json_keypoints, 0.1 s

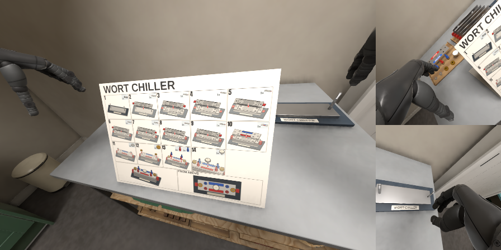R 674 -154 196, 0 0 -100, 94 -33 0, 14, tips 15 32 125, 24 61 125, 6 61 125, -10 40 67, -21 39 60. L 367 504 256, 0 0 -100, -100 0 0, 96, tips 15 12 123, 21 -106 124, 4 -106 125, -13 -107 122, -28 -104 102. Base. Head 28 23. Camera 262 44 366, 62 43 -66, 43 -89 -17
{"right": {"points": [674.1, -154.5, 316.0, 658.5, -148.6, 196.0, 690.5, -159.9, 196.1], "thumb": [15.2, 32.2, 124.5], "index": [23.7, 61.1, 125.3], "middle": [6.0, 61.0, 125.5], "ring": [-9.7, 40.0, 66.6], "little": [-20.8, 39.0, 59.7]}, "left": {"points": [367.3, 504.5, 376.1, 309.0, 504.5, 256.2, 425.0, 504.5, 255.9], "thumb": [15.0, 12.0, 123.1], "index": [21.1, -105.7, 124.2], "middle": [4.0, -106.2, 125.3], "ring": [-12.6, -106.9, 121.5], "little": [-28.2, -104.4, 102.2]}, "base": [0.0, 0.0, 0.000], "head": [0.482, 0.399]}

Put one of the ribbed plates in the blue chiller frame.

{"right": {"points": [674.6, -153.0, 315.2, 658.9, -147.3, 195.2, 690.7, -158.5, 195.3], "thumb": [15.1, 32.3, 124.5], "index": [23.9, 61.3, 124.8], "middle": [6.0, 61.2, 125.6], "ring": [-9.8, 40.1, 66.7], "little": [-20.5, 39.0, 59.8]}, "left": {"points": [368.0, 505.3, 375.4, 309.9, 505.2, 255.4, 425.9, 505.2, 255.3]}, "base": [10.7, -18.2, 0.115]}
